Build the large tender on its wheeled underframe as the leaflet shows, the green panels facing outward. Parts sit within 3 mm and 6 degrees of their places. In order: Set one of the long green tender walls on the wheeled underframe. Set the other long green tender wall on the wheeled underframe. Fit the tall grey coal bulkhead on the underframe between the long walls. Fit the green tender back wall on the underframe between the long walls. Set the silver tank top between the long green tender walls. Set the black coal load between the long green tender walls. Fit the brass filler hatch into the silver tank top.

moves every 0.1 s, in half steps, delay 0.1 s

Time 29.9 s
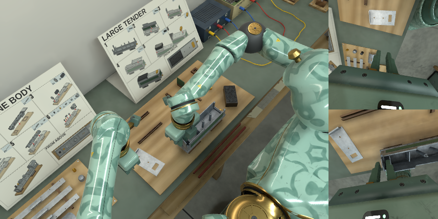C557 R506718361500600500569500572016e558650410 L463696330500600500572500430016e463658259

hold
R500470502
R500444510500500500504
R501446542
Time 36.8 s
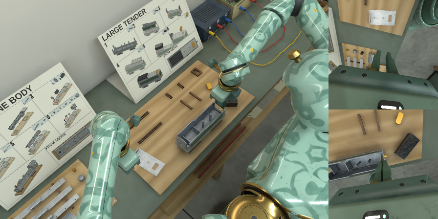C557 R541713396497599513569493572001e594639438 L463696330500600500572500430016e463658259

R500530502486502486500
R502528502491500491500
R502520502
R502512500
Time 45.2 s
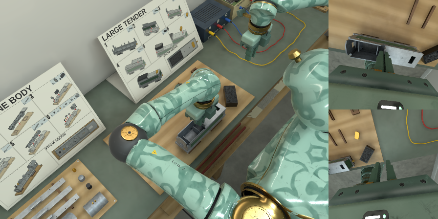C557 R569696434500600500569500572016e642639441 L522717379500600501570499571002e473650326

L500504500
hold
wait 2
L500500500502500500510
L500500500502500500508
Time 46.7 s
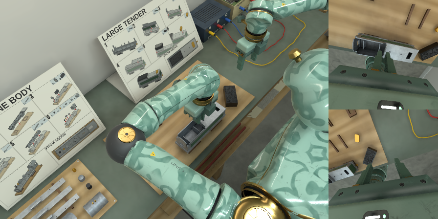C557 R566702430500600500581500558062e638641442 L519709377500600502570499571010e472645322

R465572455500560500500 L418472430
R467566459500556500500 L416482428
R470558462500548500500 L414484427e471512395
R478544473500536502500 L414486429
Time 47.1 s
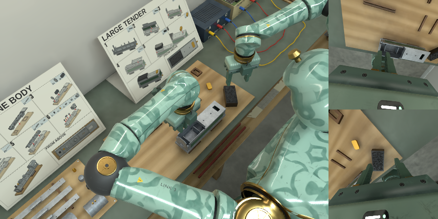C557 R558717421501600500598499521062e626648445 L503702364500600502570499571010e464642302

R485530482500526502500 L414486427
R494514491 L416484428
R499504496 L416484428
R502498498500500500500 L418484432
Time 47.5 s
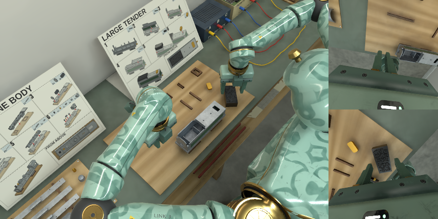C557 R555725417500600500600500501062e620653446 L485699349500600502570499571010e461645280

L426486439496500501500
R500498500 L442490452
L461494468
L479496483
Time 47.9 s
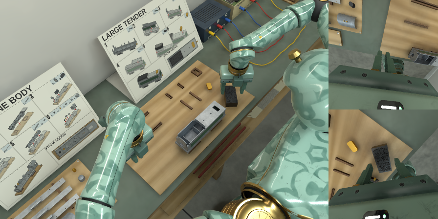C557 R555724417500600500600500501062e620653446 L470696336500600500570500571010e462647265

hold
hold
hold
R500512500
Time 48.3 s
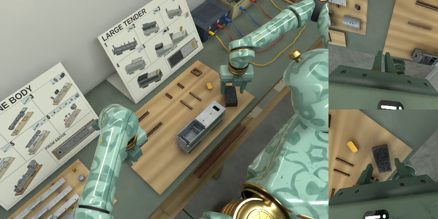C557 R555724417500600500600500501062e620653446 L468696334500600500570500571010e463648263

R500524500502502502500
R500524500
R500516500500500500500
R500510500
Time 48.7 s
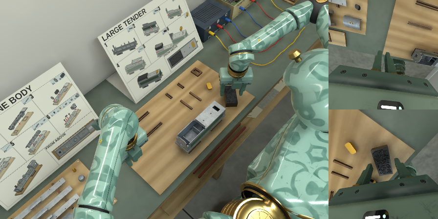C557 R555728417499600501600501500062e619655446 L468696334500600500570500571010e463648263

R500508500
hold
hold
R500498500500500500460
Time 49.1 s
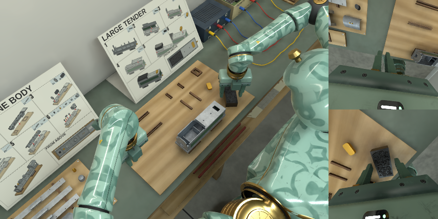C557 R555730417500600500600500501062e619656446 L468696334500600500570500571010e463648263

R500498500500500500460
R502498498500500500460
R502500498500500500490
R500500500500500500490
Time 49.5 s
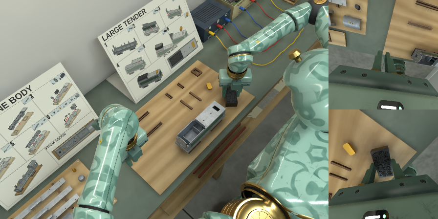C557 R555730417500600500600500501043e619656446 L468696334500600500570500571010e463648263

R500500500500500500490
hold
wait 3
R500470500
R500440498
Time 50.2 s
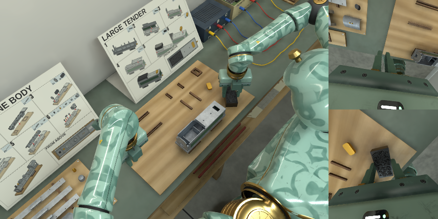C557 R555730417500600500600500501043e619656446 L468696334500600500570500571010e463648263

R497410494500502502500
R490400485500506500500
R468420463500518500500
R445452436500530498500
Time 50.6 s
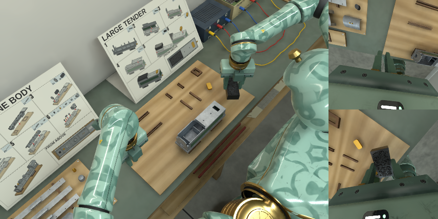C557 R554714416499600500600501499043e620647445 L468696334500600500570500571010e463648263

R431478420500538500500
R426490415500540500500
R425496413500540502500
R425496411500542502500
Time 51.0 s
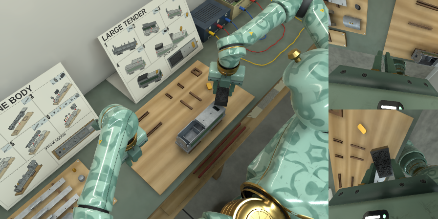C557 R541707401501600501597500474043e601645441 L468696334500600500570500571010e463648263

R425496413498540502500
R426496415498540502500
R430498418500538500500
R438498425500536500500
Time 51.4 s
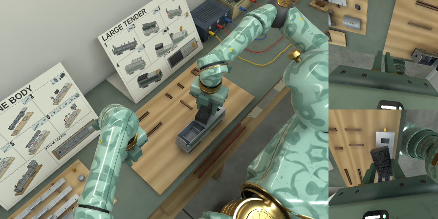C557 R525707382501600500585500447043e579646431 L468696334500600500570501571010e463648263

R451502443500528502500
R468508465500518502500
R485508484
hold
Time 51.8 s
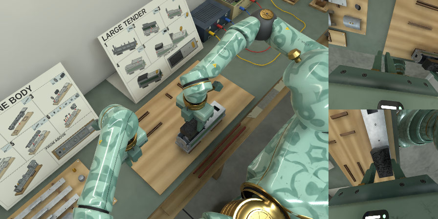C557 R515707370501600501573500431043e567648421 L468696334500600500570500571010e463648263

R500498500
hold
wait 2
R500504500498502502500
R500510500
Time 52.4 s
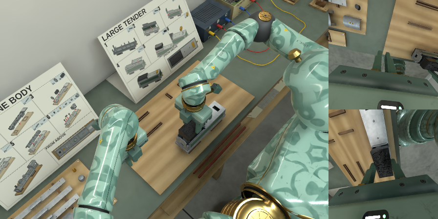C557 R514708369501600500572500431043e566648420 L468696334500600500570500571010e463648263

R500516500
R502520500
R502522500
R502522500
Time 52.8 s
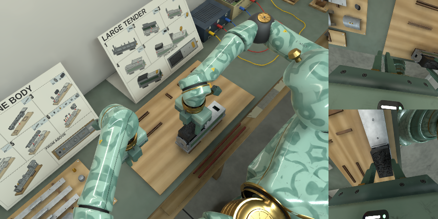C557 R514711369500600500572500430043e566651421 L468696334500600500570500571010e463648263

R500516500
R500512498
R502508500
R502504500
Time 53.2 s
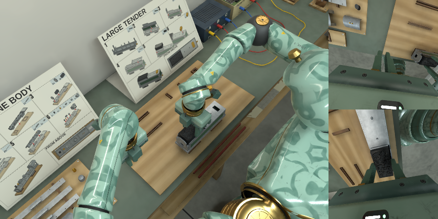C557 R514715369500600500572500430043e566653421 L468696334500600500570500571010e463648263

hold
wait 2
R500500500500500500513
hold
hold
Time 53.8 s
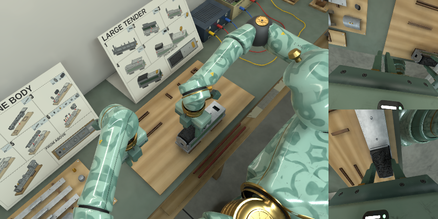C557 R514715369500600500572500430052e566653421 L468696334500600500570500571010e463648263

R502498498
hold
hold
hold
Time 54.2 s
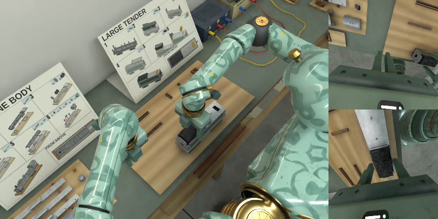C557 R514715369500600500572500430056e566653421 L468696334500600500570500571010e463648263

hold
R503472504500498500500
R506450513500492500478
R515448544500478500500
R526464575500464500500
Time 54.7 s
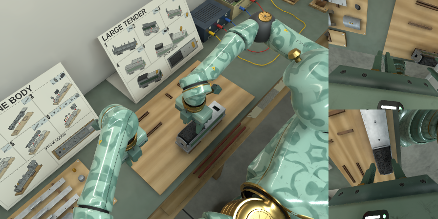C557 R515709371500600500575500433034e567650422 L468696334500600500570500571010e463648263

R533484596500456500500
R538500601500454500500
R538506601500452500500
R536506602502452500500
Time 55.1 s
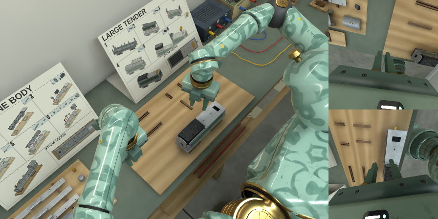C557 R522707391499600499591500460034e580645431 L468696334500600500570500571010e463648263

R536504602502452500500
R536506602502452500500
R537506604500452500500
R536510600502452500500
